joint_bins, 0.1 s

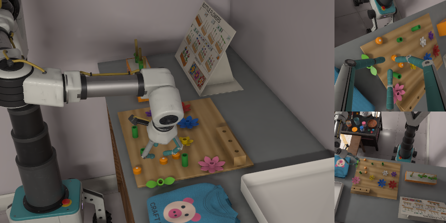R joints 60 76 -68 86 117 -82 -36, 474 -452 908, -6 55 -84, 78 55 30, 31, tips 0 -22 199, 19 10 199, -19 11 199. Torso joints 407. Base. Camera 401 -1555 1709, 8 85 -52, 99 -13 -5

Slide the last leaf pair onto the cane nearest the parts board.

124 122 128 114 129 128 119 45 128 128 128 128 128 128 128 128 128 128 128 128 128
